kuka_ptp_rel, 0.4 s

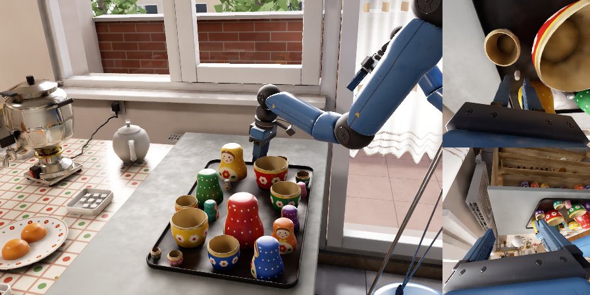R joints 23 -9 141 35 -109 -44, 408 -223 230, 47 39 -79, -64 77 0, 94. L joints -15 22 77 -3 -90 18, 592 94 56, 18 1 -98, -7 100 0, 27. Torso joints 690. Base. Camera -122 1113 676, 59 -69 -42, -77 -63 -5

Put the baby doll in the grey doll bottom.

L: PTP_REL {A1 0.19, A2 -0.18, A3 -2.93, A4 0.02, A5 3.12, A6 -0.03}
